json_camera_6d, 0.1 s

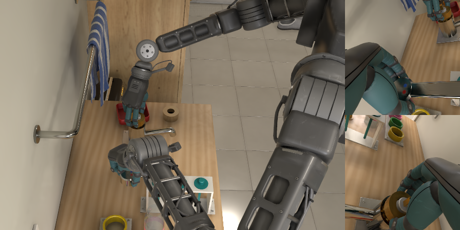R -114 9 1504, -5 72 69, -38 63 -68, 43, tips 15 17 124, 24 74 125, 6 75 125, -10 43 56. L -116 159 1211, -5 73 68, 62 56 -55, 36, tips 15 -20 124, 23 -71 125, 6 -71 125, -10 -43 56. Base. Camera 1155, 5 -73 -68
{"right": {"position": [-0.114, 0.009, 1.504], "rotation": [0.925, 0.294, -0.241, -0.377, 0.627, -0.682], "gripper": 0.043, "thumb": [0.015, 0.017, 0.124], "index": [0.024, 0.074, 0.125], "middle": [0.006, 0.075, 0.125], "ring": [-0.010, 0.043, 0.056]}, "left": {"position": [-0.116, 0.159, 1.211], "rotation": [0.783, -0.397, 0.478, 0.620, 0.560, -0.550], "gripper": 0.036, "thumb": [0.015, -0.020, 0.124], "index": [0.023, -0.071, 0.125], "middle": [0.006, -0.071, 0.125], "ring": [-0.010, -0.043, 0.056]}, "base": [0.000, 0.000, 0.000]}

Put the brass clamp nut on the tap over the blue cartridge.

{"right": {"position": [-0.114, 0.010, 1.507], "rotation": [0.744, 0.489, -0.455, -0.667, 0.491, -0.561], "gripper": 0.028, "thumb": [0.015, 0.041, 0.119], "index": [0.022, 0.062, 0.123], "middle": [0.006, 0.063, 0.122], "ring": [-0.010, 0.043, 0.056]}, "left": {"position": [-0.117, 0.159, 1.210], "rotation": [0.783, -0.397, 0.479, 0.620, 0.559, -0.550], "gripper": 0.020, "thumb": [0.017, -0.054, 0.113], "index": [0.021, -0.052, 0.119], "middle": [0.007, -0.054, 0.120], "ring": [-0.010, -0.042, 0.056]}, "base": [0.000, 0.000, 0.000]}
